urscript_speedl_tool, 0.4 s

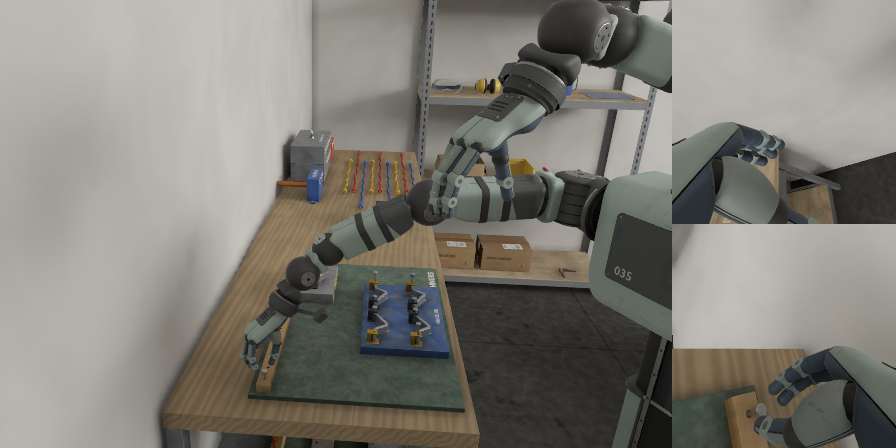R -138 683 922, 0 100 0, -87 0 -50, 20, tips 13 23 105, 20 55 105, 5 55 105, -8 34 55. L 156 198 570, 0 100 0, 90 0 43, 81, tips 13 10 103, 18 -89 104, 3 -89 105, -11 -90 102. Base. Camera 1613, 1 38 93, 100 -2 0

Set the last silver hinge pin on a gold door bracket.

speedl(in_tool([0.001, -0.001, 0.006, 0.00, 0.00, 0.00]), a=5) # right
rq_move(192) # right
set_thumb([0.000, 0.000, 0.000]) # right
set_index([0.000, 0.000, 0.000]) # right
set_middle([0.000, 0.000, 0.000]) # right
set_ring([0.000, 0.000, 0.000]) # right
speedl(in_tool([0.001, 0.000, 0.000, 0.00, 0.00, 0.00]), a=5) # left
rq_move(0) # left
set_thumb([0.000, 0.000, 0.000]) # left
set_index([0.000, 0.000, 0.000]) # left
set_middle([0.000, 0.000, 0.000]) # left
set_ring([0.000, 0.000, 0.000]) # left
set_base([0.000, 0.000, 0.000])
